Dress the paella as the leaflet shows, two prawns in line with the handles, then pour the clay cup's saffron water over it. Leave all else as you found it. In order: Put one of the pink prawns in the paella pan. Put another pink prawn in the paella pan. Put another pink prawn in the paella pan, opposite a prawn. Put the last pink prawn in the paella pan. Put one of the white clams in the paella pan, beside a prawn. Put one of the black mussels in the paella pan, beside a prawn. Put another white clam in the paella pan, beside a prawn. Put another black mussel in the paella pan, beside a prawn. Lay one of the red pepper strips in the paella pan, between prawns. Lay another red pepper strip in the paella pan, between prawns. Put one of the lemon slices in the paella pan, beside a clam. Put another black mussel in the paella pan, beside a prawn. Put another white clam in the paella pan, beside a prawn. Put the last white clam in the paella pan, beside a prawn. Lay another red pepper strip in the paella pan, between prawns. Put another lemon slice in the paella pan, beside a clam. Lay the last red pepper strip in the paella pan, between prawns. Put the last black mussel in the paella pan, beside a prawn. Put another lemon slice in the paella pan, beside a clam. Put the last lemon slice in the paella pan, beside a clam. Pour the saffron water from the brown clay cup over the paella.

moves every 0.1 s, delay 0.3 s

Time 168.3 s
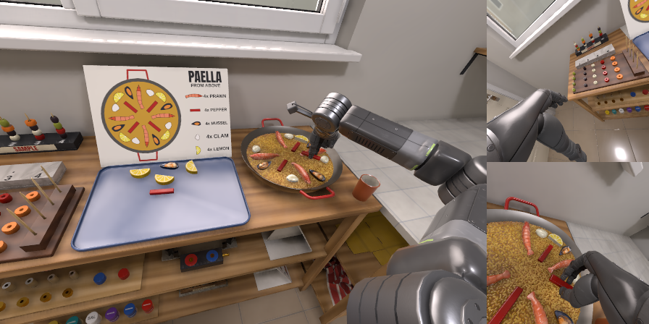C541 R570603388500600499552500586010t515533624i524557626m506558626r490542556l478542551e611558309 L364561240500600500562500421096t515512623i521394624m504394625r487393622l472396602e383560159 E461534

R499501499
R499507500
R499513500500499500500
R499517500
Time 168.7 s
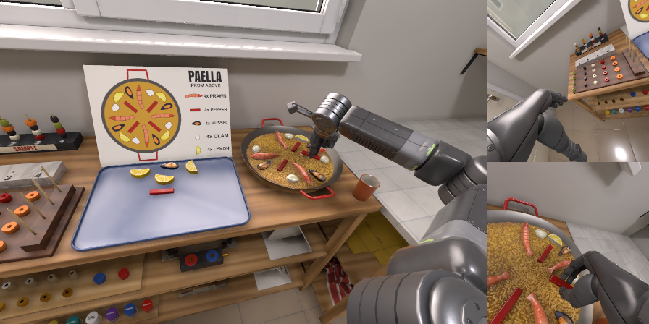C541 R570603388500600500553500585010t515533624i524557626m506558626r490542556l478542551e611558309 L364561240500600500562500421096t515512623i521394624m504394625r487393622l472396602e383560159 E461534

R499517499
R499513499
R500508499t501510497i499495498m500495498
R500503500t500503499i500498499m500498499
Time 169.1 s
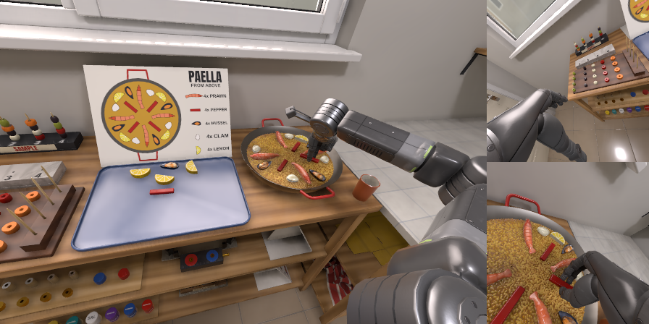C541 R569608388500600500552500585010t515533624i524557626m506558626r490542556l478542551e611558309 L364561240500600500562500421096t515512623i521394624m504394625r487393622l472396602e383560159 E461534

R500501500t500499500i500501500m500501500
Rt500499500i500501500
Rt500499500i500502500m500502500
Rt500498500i500503500m500503500
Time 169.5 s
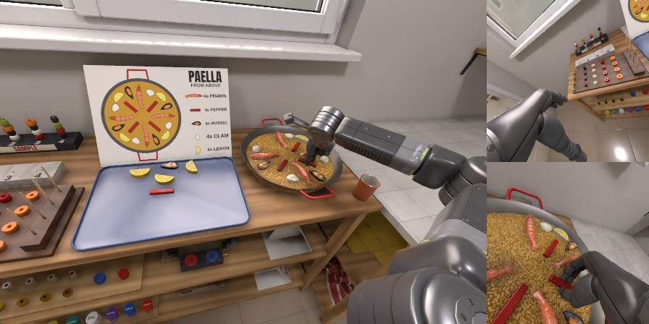C541 R569611388500600500552500585012t515531624i524558626m507558626r490542556l478542551e611558309 L364561240500600500562500421096t515512623i521394624m504394625r487393622l472396602e383560159 E461534

Rt500495500i500507500m500507500r500499502l500499501
Rr501497503
Rt500499500r500499506l501498505
Rr500499504l501499503
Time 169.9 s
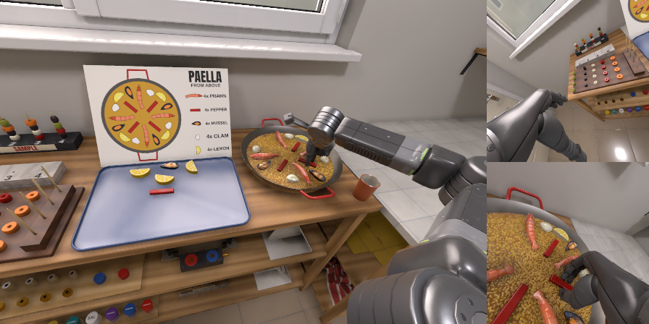C541 R569611388500600500552500585019t515528625i524562626m507562626r490542556l478542551e611558309 L364561240500600500562500421096t515512623i521394624m504394625r487393622l472396602e383560159 E461534

Rr500500503l501499506
Rr500500502
Rr500500502l500499504
R499499499r500500502l500500502
